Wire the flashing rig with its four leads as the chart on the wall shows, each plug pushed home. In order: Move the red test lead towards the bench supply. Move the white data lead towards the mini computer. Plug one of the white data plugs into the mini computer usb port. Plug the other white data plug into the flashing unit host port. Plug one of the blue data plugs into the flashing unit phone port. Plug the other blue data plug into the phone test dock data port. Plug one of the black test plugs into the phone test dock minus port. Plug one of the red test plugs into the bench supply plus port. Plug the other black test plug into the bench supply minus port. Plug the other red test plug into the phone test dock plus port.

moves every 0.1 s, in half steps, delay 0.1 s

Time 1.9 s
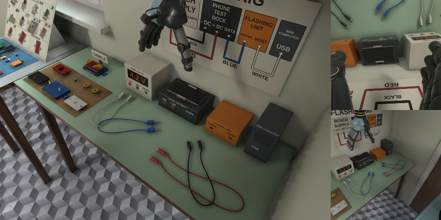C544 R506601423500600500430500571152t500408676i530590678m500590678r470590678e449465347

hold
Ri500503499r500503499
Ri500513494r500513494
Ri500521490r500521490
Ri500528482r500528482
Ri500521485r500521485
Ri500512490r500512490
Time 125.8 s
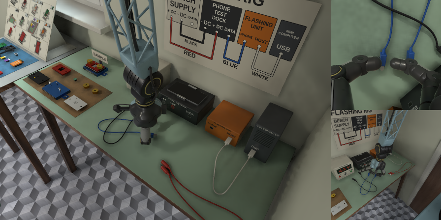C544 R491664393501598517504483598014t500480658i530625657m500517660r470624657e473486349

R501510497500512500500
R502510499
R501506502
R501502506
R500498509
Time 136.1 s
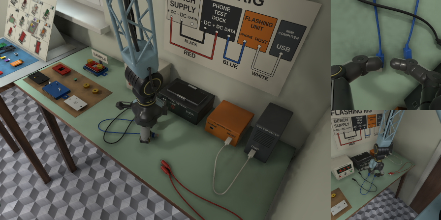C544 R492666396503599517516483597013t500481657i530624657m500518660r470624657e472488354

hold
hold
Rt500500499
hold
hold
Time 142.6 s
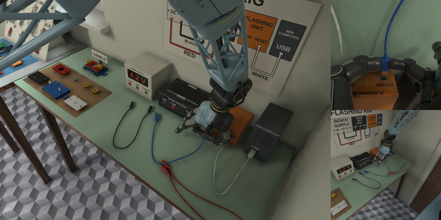C544 R542663387493598517415485550009t500482657i530596676m500514659r470595676e496505323

R504498509493502494500i500499500m500479488
R509496516489502490500
R507494517490502491500
hold
hold
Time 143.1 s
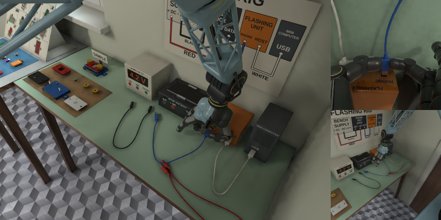C544 R544663390498599511415492552009t500482657i530594676m500515659r470595676e494503331

hold
hold
hold
R500502500502500504500
R501502502504500505500
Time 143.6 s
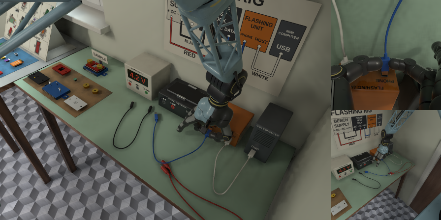C544 R544662389498599511415492552009t500482657i530594676m500515659r470595676e493503332

R503502503
R502500506
R501500508
R503500507
R505500507
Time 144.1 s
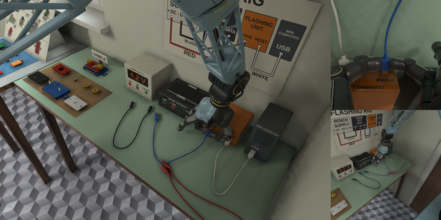C544 R544663391496599513415490552009t500482657i530594676m500515659r470595676e495505330

R504500509
R505498511
R505498511
hold
R503498507
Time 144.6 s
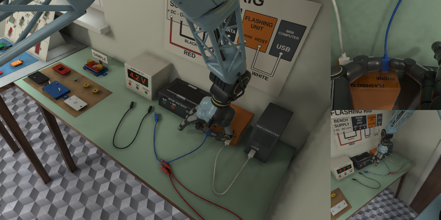C544 R545663391496599513414490551009t500482657i530594676m500515659r470595676e495505330

Rt500516490m500479489
hold
hold
R502500504t500508495m500489495
R498500501t500500499m500499500
R493500494t500499500m500500499
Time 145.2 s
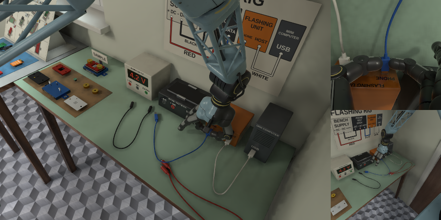C544 R545663391496599513414490551010t500482658i530594676m500515659r470595677e495505330

R489502490499504498500t500501500m500499500
R485502485499504494500t500501500m500499500
R486500487499504494500
R490498491
R497500497
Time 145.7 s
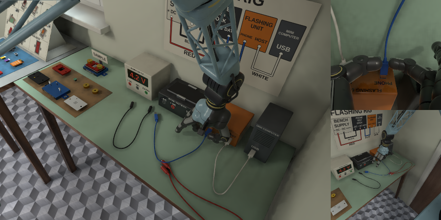C544 R542663389499599513415493553010t500481658i530594676m500515660r470594677e493502331

hold
Rt500502500i500530481m500499500r500530480
Rt500505500m500495500
hold
Rt500505500m500495500
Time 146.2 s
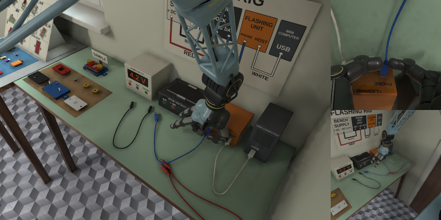C544 R542663388499599513415493553006t500484658i530620661m500513660r470619661e493502331

Rt500500499m500499499
Rt500505496i500499501m500490494r500498502
Rt500510493i500495504m500482488r500495505
Rt500515490i500493506m500477484r500492506
Rt500512493i500492506m500483489r500492506
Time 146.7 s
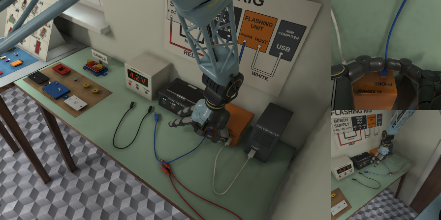C544 R542663388499599513415493553000t500487656i530621660m500505656r470622660e493502331

R500500504t500512494i500492506m500484490r500492506
R501498508t500512494i500492506m500483490r500492505
R502498510i500492505r500492505
R505498511t500512493i500492505m500482489r500492505
R506498513i500492505r500492505
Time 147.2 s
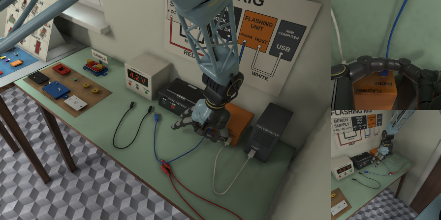C544 R542663388499599512416493553000t500489656i530611668m500506657r470610668e493502331

R507498517t500513493i500492505r500492505
R507498517i500492504r500492504
R509498520i500495502r500492504
R510498522i500497501m500481489r500494503
R513498525i500496502r500496502
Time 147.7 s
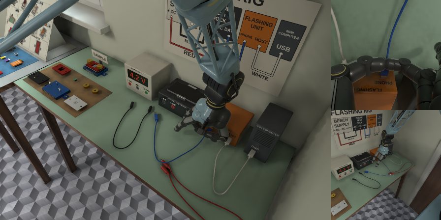C544 R542663389499599512416493554000t500489655i530599675m500506657r470598675e493502331

R514498527
R512500523m500481488
R507500521
Ri500499500
R503504516
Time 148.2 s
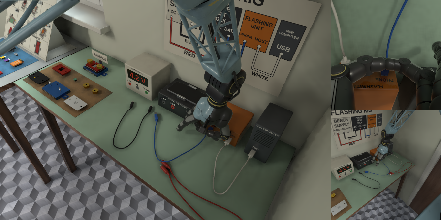C544 R544662390499599512416493554000t500489656i530595676m500505657r470595676e493503332

R500504511
R498506505
R496506502
hold
hold
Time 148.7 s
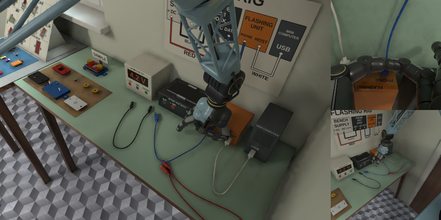C544 R543662390500599513416493553000t500489656i530594676m500505657r470595676e493502331

Rt500511494i500501500m500483490
Rt500509496i500503499m500486493r500502499
Rt500508497i500504498m500488494r500504498
R497504503500500500500t500504498i500510495m500494496r500510495
Rt500497500i500517490m500504500r500520489
Rt500492501i500521486m500511502r500520487
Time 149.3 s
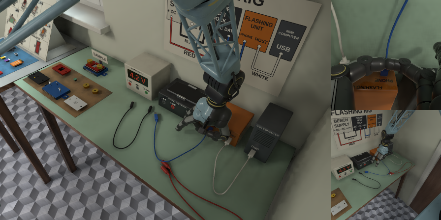C544 R543662390500599513416493553000t500488656i530599675m500506658r470599674e493502331

Ri500519487m500511503r500516489
Rt500493502i500513490r500511491
Rt500495502i500508494m500504501r500510491
Rt500497501r500508493
R500498500t500499501i500504496
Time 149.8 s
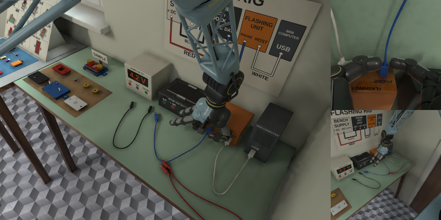C544 R543663390500599513416493553012t500481657i530623659m500517660r470619662e493502332

R499486498i500503497r500504496
R493474499500498500500t500501500r500502498
R471468508498488501500i500503497
R446472521496476502500t500499500m500502500r500503498
R422484540494464502500t500498500m500503500
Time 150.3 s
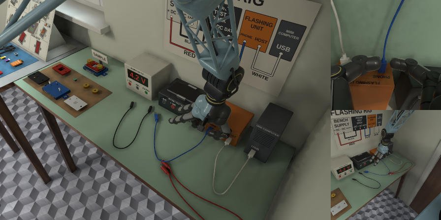C544 R541659390499599512414493551015t500480658i530622659m500517660r470623659e491499331

R410496550494456502500r500502498
R404504555493454503500t500498500e476490550
R403504553493454503500e474492555
R401502554492452501500e471492554
R403504553494452501500e472496551
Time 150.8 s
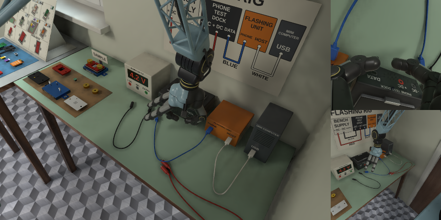C544 R519657402494600506402493516019t500478658i530622659m500520660r470625656e485495341

R412506549494458501500
R424512541494464501500
R455520526496478500500
R482526510
R498520501
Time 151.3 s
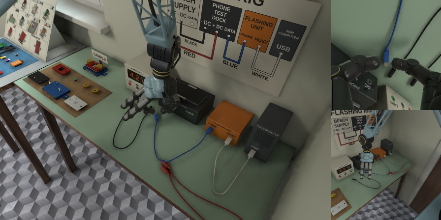C544 R498660413494600499402493482020t500477658i530622659m500520660r470625656e479495353

R500508500501500502500
hold
hold
R499514498500498500500
R497526499
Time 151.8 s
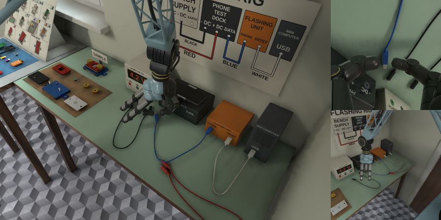C544 R498662413493600499402493482020t500477658i530622659m500520660r470625656e480497354

R498532501500498500500
R500528500
R499518498
hold
R500500500
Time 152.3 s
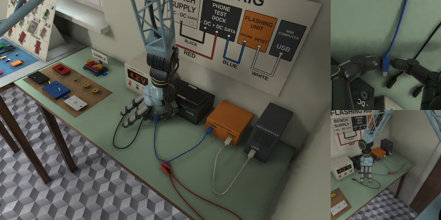C544 R498669413493600498402493481020t500477658i530622659m500520660r470625656e482502356

Rt500503500i500502498m500498500
Rt500506500m500495500
hold
Ri500503497m500495500
Rt500504500m500495500
Rt500499499m500499499
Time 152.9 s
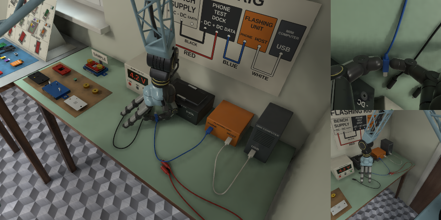C544 R498669413493600498402493481011t500482658i530621660m500516660r470625656e482502356

Rt500500499i500502498m500497498r500497503
Rt500502497i500498501m500494496r500493506
Ri500494505r500493506
R503492497t500504498i500493506m500494497r500493506
R508484494500506500500i500494504r500492506
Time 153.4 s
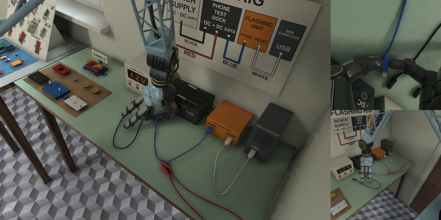C544 R498669413493600498402493481008t500483657i530616664m500514659r470620661e482502356

R525486483500518500500i500495503r500492506
R540494472500530500500i500496503r500492506
R550500465500536500500i500493504m500494498r500492505
R550498463502538499500
R548498464502536499500i500497501r500497502
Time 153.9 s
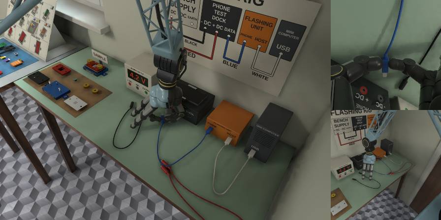C544 R505667408493600500400493499008t500483657i530608670m500514659r470610669e483500352

R547500467500534500500i500497502r500495503
R534510479500524500500i500495502r500495503
R518516490500512500500t500503499i500495502m500496498r500497501
R505512496500504500500t500501500i500500499m500498500r500502499
R501504497t500499500i500504498m500501500r500505497
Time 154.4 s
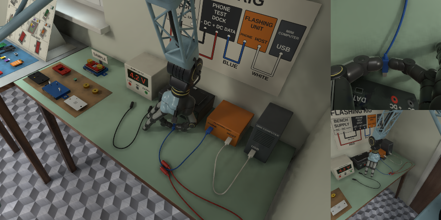C544 R514668402493600502403493523008t500483657i530601674m500514660r470602673e486501348

Ri500501499
Rt500499499i500501500m500501499
Rt500499499i500501500m500501499
Rt500498500i500500501m500502500
Rt500498500i500501500m500502500
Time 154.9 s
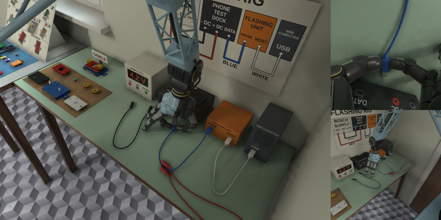C544 R515669401493600502403493523011t500481657i530603672m500516660r470607671e486502348

Rm500501500
R501492502499500498500t500499500
R502486504498500496500t500501500
Rt500500501i500504497m500501500r500504497
Ri500511492r500511492
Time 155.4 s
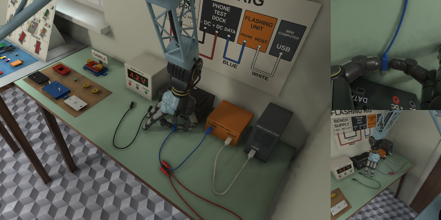C544 R515667402494600501403494523014t500480657i530604672m500517660r470607671e485501348

R500500500i500513491r500514490
Ri500515489r500513490
Ri500511492r500508493
Ri500507494r500504496
R504500500500502500500r500505496
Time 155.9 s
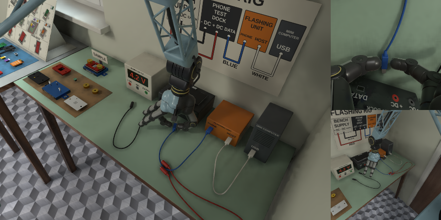C544 R515667402494600501403494523015t500480658i530621660m500518660r470621661e485500349

R508498499500506500500i500502498r500503497
R510498498500508500500i500504496r500505496
R508498499
R506498499
R508496499i500505496
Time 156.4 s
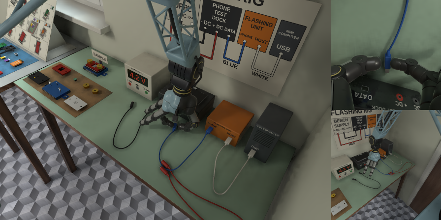C544 R517667402494600501404494527015t500480658i530622660m500518660r470624658e485500348

R510496498
R510496498i500504497
R510496498i500500499
R511498495
R511500495i500499500
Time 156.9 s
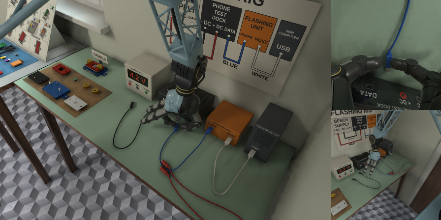C544 R519666401494600501404494527015t500480658i530626656m500518660r470625657e486500347

R511502495
R510502498i500503497
R508502499i500503497
R506502499i500503497
Ri500503497
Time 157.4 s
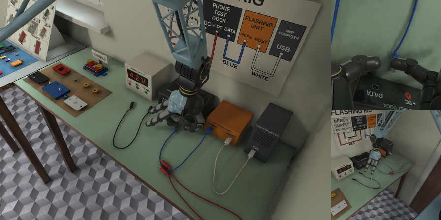C544 R521666400494600501404494527015t500480658i530619662m500518660r470625657e487502346

Ri500506494
hold
Rm500500501
R498498501
R498494501500502500500
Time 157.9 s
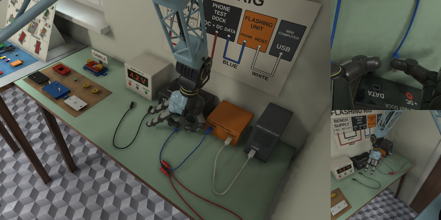C544 R522666400494600501404494527015t500480658i530619662m500518660r470625657e487502346

R489492505499504498500
R478494510500502496500
R472498512
R479502507499500498500
R490508502
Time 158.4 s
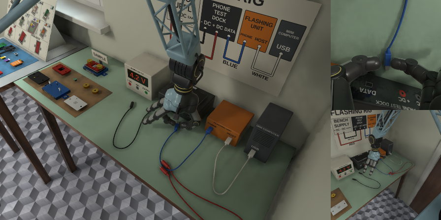C544 R518665402497600502404496529015t500480658i530619662m500518661r470625657e484499348

R496512502
R500510500
R502504499
hold
Rt500502500m500498500
R500500500t500505500m500494500
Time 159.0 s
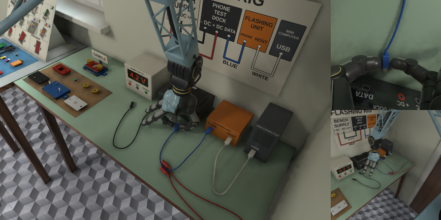C544 R517667402497600501404496529015t500480658i530619662m500518661r470625657e484500350

hold
Rt500504500m500494499
Rt500504500m500494499
Rt500500499i500505495m500497498r500499501
Rt500501498i500502498m500495497r500495504
Ri500499500r500493506
R500502500501500502500t500503498i500498501m500495498r500493506
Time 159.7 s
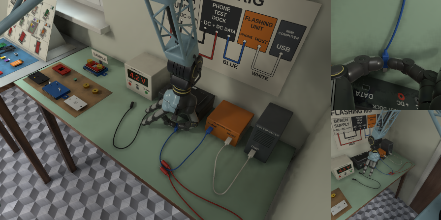C544 R517667402497600501404496529005t500484658i530618663m500512660r470624658e484500350

R504500498504500514500i500499501m500495498r500492506
R506500498507500525500t500504499i500499500m500494498r500492506
R509500496510500533500t500505498i500499501m500493497r500492506
R507500497511500535500i500497502r500492505
R507502497511500535500t500504498i500493505r500492505
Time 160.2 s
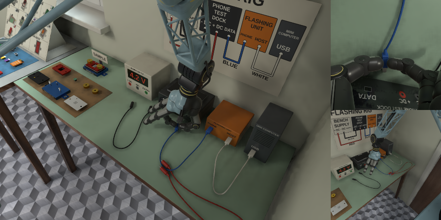C544 R518667402483598505406482528005t500484658i530612667m500512660r470612667e492506340

R507502497511500535500i500496503r500493504
R508502499511500535500r500493504
R506502499512502532500
R504502498507502521500i500501499r500494503
R502502499504500509500
